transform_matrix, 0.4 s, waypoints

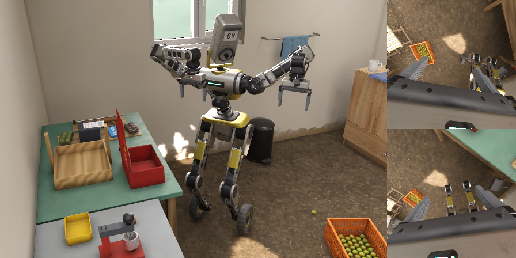R 402 17 307, 0 0 -100, 0 -100 0, 110. L 310 482 311, 0 0 -100, 0 -100 0, 110. Base. Camera 1843 772 909, -80 -42 -43, -46 89 -1
right matrix: 1.000 0.000 0.002 0.402 0.000 -1.000 0.000 0.017 0.002 0.000 -1.000 0.307; gripper: 0.110
left matrix: 1.000 0.000 0.003 0.310 0.000 -1.000 0.001 0.482 0.003 -0.001 -1.000 0.311; gripper: 0.110
base: 0.000 0.000 0.000

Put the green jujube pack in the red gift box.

right matrix: 1.000 0.000 0.001 0.403 0.000 -1.000 0.000 0.016 0.001 0.000 -1.000 0.307
left matrix: 1.000 0.000 0.002 0.311 0.000 -1.000 0.001 0.482 0.002 -0.001 -1.000 0.310
base: 0.118 0.000 0.000
